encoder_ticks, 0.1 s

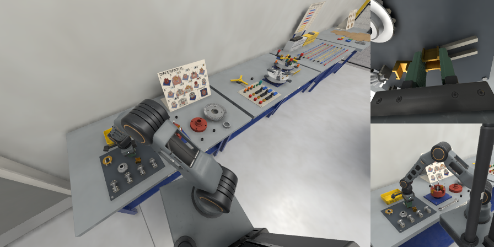R joints -38 44 96 0 40 -54, 443 302 884, 1 0 -100, 100 4 1, 25. Torso joints 541. Base. Camera 11 137 1564, 58 -25 -77, -39 -92 0
1613,2546,3143,2045,2500,1437,25,541,0,0,2048

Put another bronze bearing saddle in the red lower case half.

1615,2511,3144,2045,2533,1434,0,541,0,0,2048
